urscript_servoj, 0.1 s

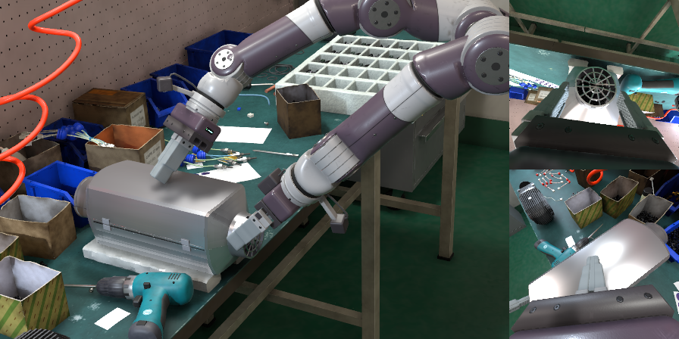R joints 17 61 0 55 49 32 111, 745 -296 170, 68 22 -70, 30 -95 0, 0. L joints -30 60 0 74 80 10 -91, 618 -174 104, 51 -50 -71, 71 71 1, 88. Torso joints 725. Camera 883 984 793, -21 -87 -44, -96 26 -6
servoj([0.2914, 1.0716, 0.0065, 0.9633, 0.8542, 0.5663, 1.9323]) # right
rq_move(255) # right
servoj([-0.5250, 1.0514, -0.0046, 1.2937, 1.4025, 0.1762, -1.5954]) # left
rq_move(15) # left
set_torso([0.725])

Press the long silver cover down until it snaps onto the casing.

servoj([0.2903, 1.1016, 0.0023, 0.9465, 0.8281, 0.5742, 1.9571]) # right
servoj([-0.5249, 1.0641, -0.0242, 1.2958, 1.3679, 0.1775, -1.5607]) # left
set_torso([0.724])
